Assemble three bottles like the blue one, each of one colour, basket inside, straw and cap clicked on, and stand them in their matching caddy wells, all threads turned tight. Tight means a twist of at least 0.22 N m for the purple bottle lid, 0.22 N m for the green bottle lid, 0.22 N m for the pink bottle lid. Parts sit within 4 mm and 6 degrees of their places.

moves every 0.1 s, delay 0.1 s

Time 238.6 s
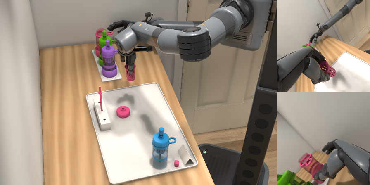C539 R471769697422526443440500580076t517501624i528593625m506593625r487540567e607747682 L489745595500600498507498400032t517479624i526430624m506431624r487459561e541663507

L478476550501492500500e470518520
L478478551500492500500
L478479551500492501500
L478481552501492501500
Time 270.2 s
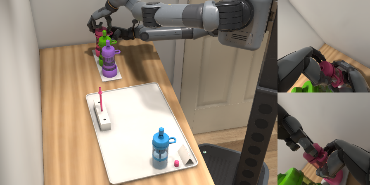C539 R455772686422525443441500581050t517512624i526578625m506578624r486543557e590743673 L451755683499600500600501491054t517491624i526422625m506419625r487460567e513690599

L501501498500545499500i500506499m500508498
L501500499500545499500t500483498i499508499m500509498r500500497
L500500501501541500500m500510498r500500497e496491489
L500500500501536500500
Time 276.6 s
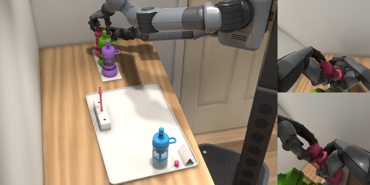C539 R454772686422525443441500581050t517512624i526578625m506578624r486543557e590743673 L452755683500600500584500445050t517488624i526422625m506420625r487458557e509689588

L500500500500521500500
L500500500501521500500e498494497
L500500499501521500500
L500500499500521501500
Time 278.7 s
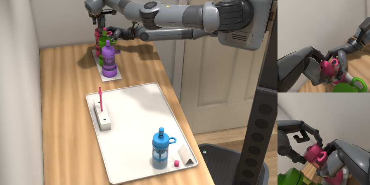C539 R454772686421525444442500581050t517512624i526578625m506578625r486543557e590743672 L452755683500600500504500400050t518488624i526423625m506420624r486457556e513689598

L501500500501506500500
hold
hold
hold
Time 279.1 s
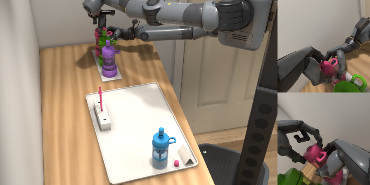C539 R454772686421525444442500581050t517512624i526578625m506578624r486543557e590743672 L452755683500600501498501400050t518488624i526423625m506421624r486457556e516689604

hold
hold
L501499500t496483498i500508499m500508499
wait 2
Lt497487499i500506500m500506499
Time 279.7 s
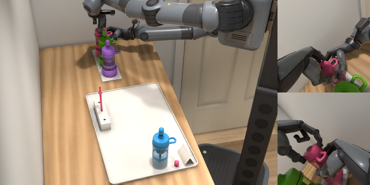C539 R454772686421525444442500581050t518512624i526578625m506578624r486543557e590743672 L452755683500600501498501400050t518488624i526422625m506420625r486457556e515689603

Lt499496500i500502500m500502500
Lt500501500i500499500m500499500
Lt500501500m500499500
Lt500502500i500498500m500498500
Lt499502500i500497500m500497500
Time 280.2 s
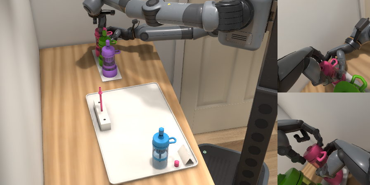C539 R454772686421525444442500581050t517512624i526578625m506578624r486543557e590743672 L452755683500600501498501400054t518490624i526421625m506419625r486457556e515689603

Lt499504500i501494500m500495500r500501502
Lr500501505
Lt499501500r500503506
Lt499499500r500502506
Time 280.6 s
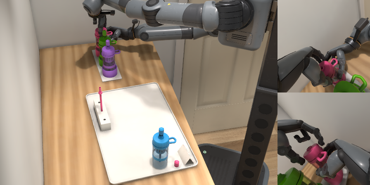C539 R455772686422525443441500581050t517512624i526578625m506578624r486543557e590743673 L452755683500600501497501400062t517494624i527416625m506415625r487458559e515689603

L500498500r500501505
L500490500r500500504
L500479499
L500468494
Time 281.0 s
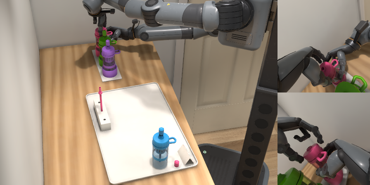C539 R455772686422525443441500581050t517512624i526578625m506578624r486543557e590743673 L452752683500600501497501400061t517492624i527415625m506414625r487460566e514688602

L501461488t500498500i500502500m500503500r500500501
L502460473t500492500i499507500m500509500e482480450
L503465458500500500500t500489500i499511500m500512500e484481439
L504475447t500489500i499511500m500513500
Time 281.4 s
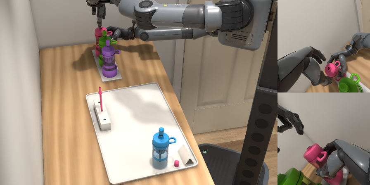C539 R454772686422525443441500581050t517512624i526578625m506578624r486543557e590743673 L453736675499600501497501400053t517488624i527419625m506419625r487460567e507682586

L504484442t500490500i499512500m500513500
L503491440t500490500i499506500m500506500
L503496440t500491500i499506500m500506500e508495445
L504500440t500498499i500504499m500504499e512494448
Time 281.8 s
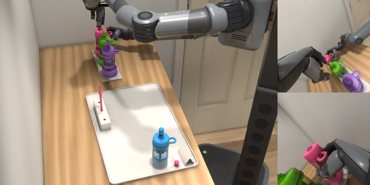C539 R454772686422525443441500581050t517512624i526578625m506578624r486543557e590743673 L455730650499600501498501400028t517476624i525431625m506432625r487460567e506678559

L504503439t501494498i499507499m500506498r500500498e515493451
L503505439t500501500i500501500m500501500r500499500
L502506439t500495499i500502499m500502499r500500499
L503508440t500501501i500498501m500498501r500500501
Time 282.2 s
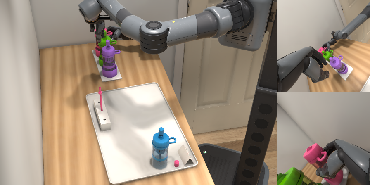C539 R454772686422525443441500581050t517512624i526578625m506578625r486543557e590743673 L456731624499600501497501400019t517472623i525436625m506437624r487460566e512676537

L504510440t500499500i500499500
L503510440499499500500t500501501e523492469
L503511441m500499500e523490473
L503512442e522491477
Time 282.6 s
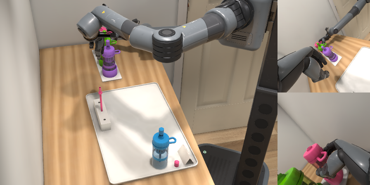C539 R454772686422525443441500581050t517512624i526578625m506578625r486543557e590743673 L458735598499600500498500400020t517472623i525435624m506435625r487460567e522673522

L503513442e520491481
L503513444
L503513449
L502510461
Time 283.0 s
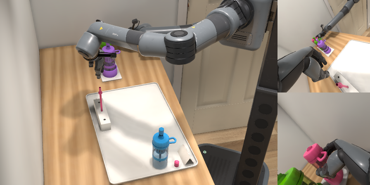C539 R454772686422525443441500581050t517512624i526578625m506578625r486543557e590743673 L459741573499600500498500400020t517472624i525435624m506435625r487460567e531669513

L502506474
L501503487
hold
hold
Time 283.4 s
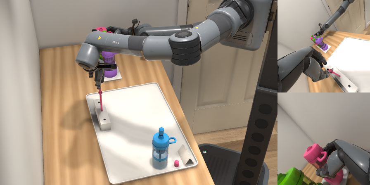C539 R454772686422525443441500581050t517512624i526578625m506578625r486543557e590743673 L460743564499600500498500400020t517472624i525435624m506435625r487460567e535668510

hold
L501508501
L502515501
L502518501500499500500
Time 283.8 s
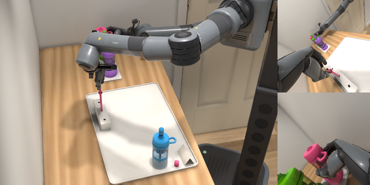C539 R455772686422525443441500581050t517512624i526578625m506578625r486543557e590743673 L460746564499600500498500400020t517472624i525435624m506435625r487460567e534669510

L501516501
L501510500
L500503500
hold
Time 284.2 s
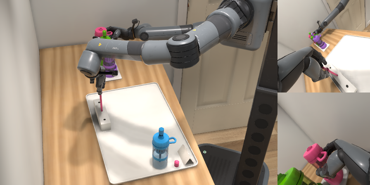C539 R454772686422525443441500581050t517512624i526578625m506578625r486543557e590743673 L460751564499600500499500400020t517472624i525435624m506435625r487460567e534671510

Lt500496500i500502500m500503500
Lt500494500i500504500m500505500
Lm500505500
Lt500495500i500504500m500505500
Lt500495500i500504500m500505500
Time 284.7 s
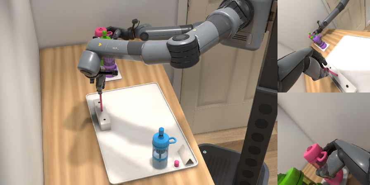C539 R454772686422525443441500581050t517512624i526578625m506578625r486543557e590743673 L460751564499600500499500400012t517467624i525438624m506439625r487460567e534671510

Lt500495500i500504500m500505500
Lt500495500i500505500m500506500
Lt500495500i500505500m500506500
Li500505500
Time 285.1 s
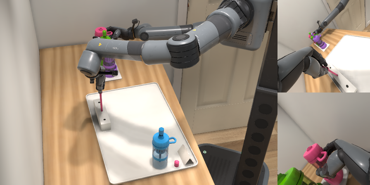C539 R454772686422525443441500581050t517512624i526578625m506578625r486543557e590743673 L460751564499600500499500400002t517462624i524442625m506445625r487460567e534671510

Lt500497499i500501500m500501499
Lt501493497i500502499m500502498r500500498
Lr500500497
Lt501492498i500504499m500504499
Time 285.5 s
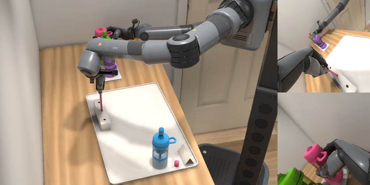C539 R454772686422525443441500581050t517512624i526578625m506578625r486543557e590743673 L461751564499600500499500400000t517461624i524444625m506447625r487460566e534671510

L500499500t500494499m500504499r500500497
L500492500t500495499m500503499r500500497
L500485500
L500480500m500501499r500499498
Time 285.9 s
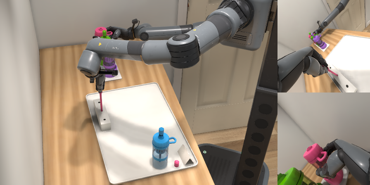C539 R454772686422525443441500581050t517512624i526578625m506578625r486543557e590743673 L460750564499600500499500400000t517460624i524444625m506449625r487460562e534671510

L500478501
L500477502
L500478503
L499478509500499499500
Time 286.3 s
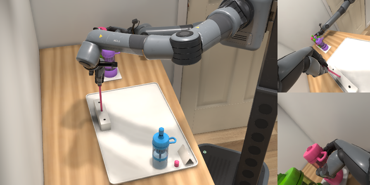C539 R454772686422525443441500581050t517512624i526578625m506578625r486543557e590743673 L460741564499600500499500400000t517460624i524444625m506448624r487459561e535667509

L498476518
L498474528500498500500
L498473536500497500500e492494507
L497472544500496500500
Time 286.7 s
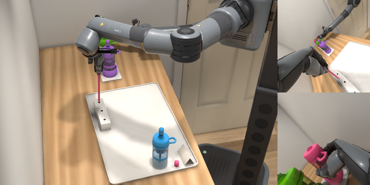C539 R454772686422525443441500581050t517512624i526578625m506578625r486543557e590743673 L460730571500600500501500400000t517459624i524444625m506448624r487459561e535665510

L496472550500495500500
L497474553500495500500
L496475553500495500500
L496476554500495500500
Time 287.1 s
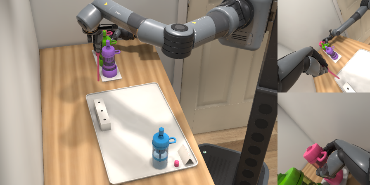C539 R454772686422525443441500581050t517512624i526578625m506578625r486543557e590743673 L458719592500600500508500400000t517459624i524444625m506448624r487459561e528665516

L496478555500495501500
L497480556501495501500e477501529
L497481556501495500500t501494498i500505498m500501500e478499532
L496482556500495500500e479498536
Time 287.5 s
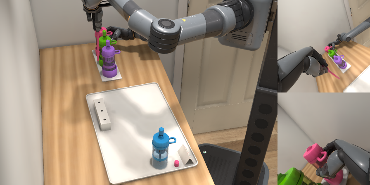C539 R454772686422525443441500581050t517512624i526578625m506578625r486543557e590743673 L457709616500600500515500401000t517459624i524444625m506448624r487459561e518667527

L496485557500495500500e480498540
L496486557500495501500r500500499e482497543
L496488558501495501500e485496545
L496491558501494501500
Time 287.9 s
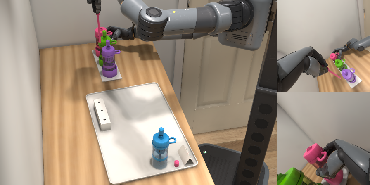C539 R454772686422525443441500581050t517512624i526578625m506578625r486543557e590743673 L455702640501600499522499403000t517459624i524444625m506448625r487459560e509666545

L496493558500494500500
L496498555500495500500
L496504551500495501500
L497510543501496501500
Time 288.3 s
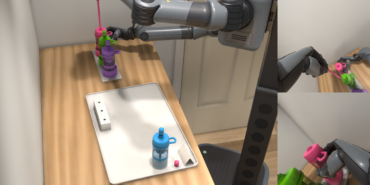C539 R454772686422525443441500581050t517512624i526578625m506578625r486543557e590743673 L453699665501600499530499405000t517459624i524444625m506448625r487459560e505665567

L497514535501497501500
L497519523
L498521515500498500500e503507514
L499519507t501495499e501505507
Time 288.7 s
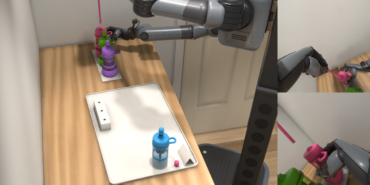C539 R454772686422525443441500581050t517512624i526578625m506578625r486543557e590743673 L452704681500600500534500406000t517459624i524444625m506448625r487459560e506667583

L500514503t501496499
L500507500r500500501
L500502500501500501500
hold
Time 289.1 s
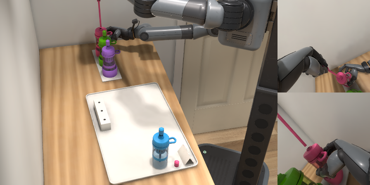C539 R454772686422525443441500581050t517512624i526578625m506578625r486543557e590743673 L452710683501600500536499407000t517460624i524444625m506448625r487459560e507669585

hold
hold
L501500498
L501501497502500500500
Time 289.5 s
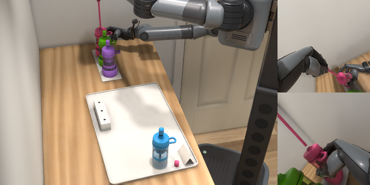C539 R454772686422525443441500581050t517512624i526578625m506578625r486543557e590743673 L452711683500600500536500407000t517460624i524444625m506448625r487459561e506669584

L501502496
L501502496502500501500
L501503497502500501500
L501505498
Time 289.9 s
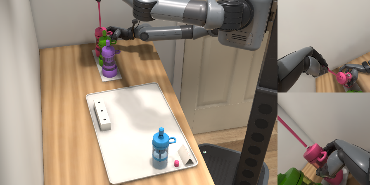C539 R454772686422525443441500581050t517512624i526578625m506578625r486543557e590743673 L452711681499600503536503407000t517460624i524444625m506448625r487459561e506670580

L500505499
L500505500
L501505500
L500505500
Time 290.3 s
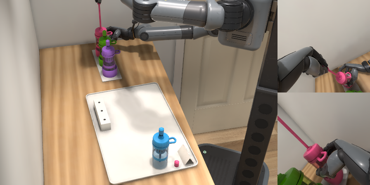C539 R454772686422525443441500581050t517512624i526578625m506578625r486543557e590743673 L452714681499600504536504407000t517460624i524444625m506448625r487459561e505671579

L500505500
L500505500
L500505500
L500505500
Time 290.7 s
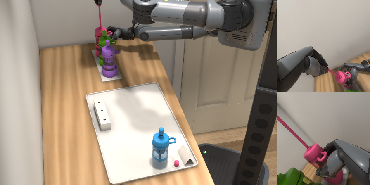C539 R454772686422525443441500581050t517512624i526578625m506578625r486543557e590743673 L452716681499600504536504407000t517460624i524444625m506448625r487459561e505672579

L500505500
Ri500486498m499484496 L500505500
hold
hold
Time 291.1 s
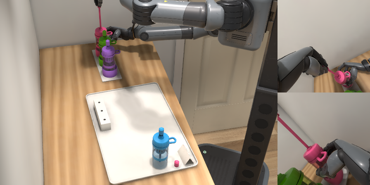C539 R454772686422525443441500581050t517512624i526578625m506578625r486543557e590743673 L452718681499600504536504407000t517460624i524444625m506448625r487459561e505673579

hold
L501506500
L500512500501500500500
L500516500
L500516500
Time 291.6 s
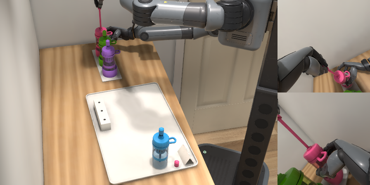C539 R455772686422525443441500581050t517512624i526578625m506578625r486543557e590743673 L452721681499600504536504407000t517460624i524444625m506448625r487459561e505675579

L500518501500500499500
Rt503531494i500486498m499484496 L500520501e502506501
Ri500486498m499484496 L501519501
Ri500486498m499484496 L500515500
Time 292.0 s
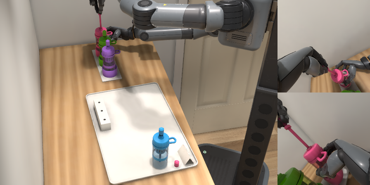C539 R454772686422525443441500581050t517512624i526578625m506578625r486543557e590743673 L452729681500600505536504407000t517460624i524444625m506448625r487459561e506678580

Ri500486498m499484496 L500509499
Ri500486498m499484496
Ri500486498m499484496
Ri500486498m499484496
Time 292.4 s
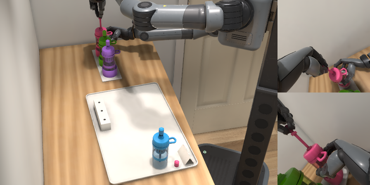C539 R454772686422525443441500581050t517512624i526578625m506578625r486543557e590743673 L452733681500600505536504407000t517460624i524444625m506448625r487459561e506680580

Ri500486498m499484496 L500502500
Ri500486498m499484496 L500511501500500501500
Ri500486498m499484496 L500521501
Ri500486498m499484496 L500527501499500501500
Ri500486498m499484496 L500527500
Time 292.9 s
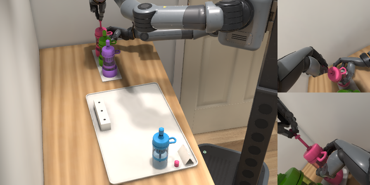C539 R454772686422525443441500581050t517512624i526578625m506578625r486543557e590743673 L452737681499600504536505407000t517460624i524444625m506448625r487459561e506682580

Ri500486498m499484496 L500521500
Ri500486498m499484496 L500513501
Ri500486498m499484496 L500509500
Ri500486498m499484496 L500509499
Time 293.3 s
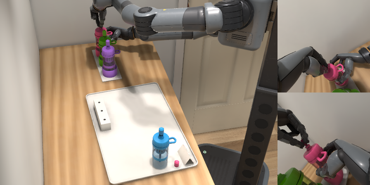C539 R454772686422525443441500581050t517512624i526578625m506578625r486543557e590743673 L452746682498600504536504407000t517460624i524445625m506449625r487459561e507687582

Ri500486498m499484496 L500512499t502494498i500503499
Ri500486498m499484496 L499514500i500503499
Ri500485498m499483496 L500517500t502493498i500503499m500499501
Ri500485497m499483495 L500520499t500493498i500502500m500501500r500500499
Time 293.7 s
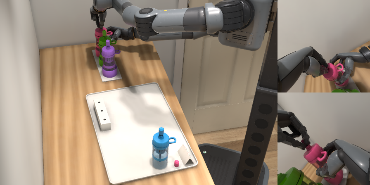C539 R455772686422525443441500581050t517512624i526579625m506579625r486543557e590743673 L452748682498600505536505407000t517461624i524446624m506450624r487459561e507688582

Rt504529494i500485498m499483495
Ri500484498m499482495 L499519498498500499500i500501500
Ri500485498m499482495 L499519498
Ri500484498m499482495
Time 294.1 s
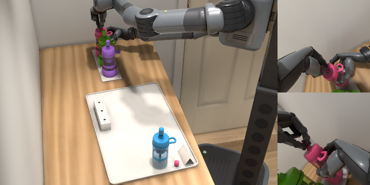C539 R455772686422525443441500581050t517513624i526579625m506579625r486543557e590743673 L452748682497600505536506407000t516462624i524447624m506452622r487459560e508688583

Ri500484497m499482495
Ri500484497m499482495 L500515498e500502502
Ri500484497m499482495 L500513498e500500501
Ri500485498m499482495 L499510498t501493498m500499501
Ri500485498m499483495 L500507498r500500501
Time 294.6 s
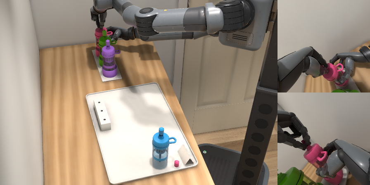C539 R455772686422525443441500581050t517512624i526579625m506579625r486543557e590743673 L452748682497600505536505407000t516461624i524446624m506451623r487459560e507687583

Ri500485498m499483495 L500505498
Ri500485498m499483495 L500502499
Ri500485497m499483495 L500500499
Ri500486497m499483495 L500498499
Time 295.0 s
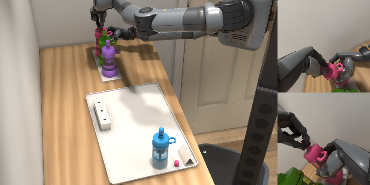C539 R455772686422525443441500581050t517512624i526579625m506578625r486543557e590743673 L452748681498600504536505407000t517460624i524445625m506450623r487459561e507687582

Ri500486498m499484496 L500498499
Rt503531494i500486498m499484496 L500498500t500495499m500501500
Ri500486498m499484496 Li500503499
Ri500486498m499484496
Ri500486498m499484496
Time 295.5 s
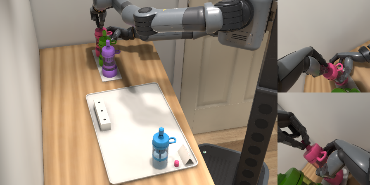C539 R454772686422525443441500581050t518512624i526578625m506578625r486543557e590743673 L452747681498600504536504407000t517460624i524444625m506449624r487459561e507686582

Ri500486498m499484496
Ri500486498m499484496 Lt500498499i500501499
Ri500486498m499484496 Lt500501500i500501500m500501500
Ri500486498m499484496 Li500499500m500499500
Ri500486498m499484496 Lt500502500i500498500m500498500
Ri500486498m499484496 Lt500502500i500498500m500497500
Ri500486498m499484496 Lt500503500i500497500m500496500
Rt502530494i500486498m499484496 Lt500508500i501492500m500489500r500501502
